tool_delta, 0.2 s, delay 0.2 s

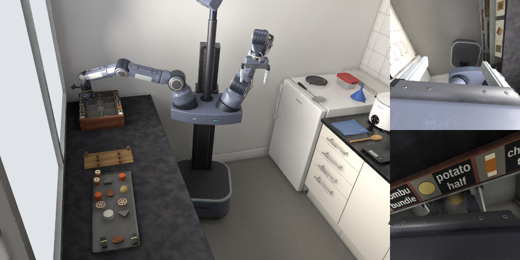R -675 1200 2029, 1 100 0, -2 0 100, 37. L 333 731 1569, 0 100 0, -100 0 2, 110. Base. Camera 1248, 3 56 83, 100 -5 0

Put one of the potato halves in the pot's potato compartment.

R500500511500500500501 L500500500 B500500500
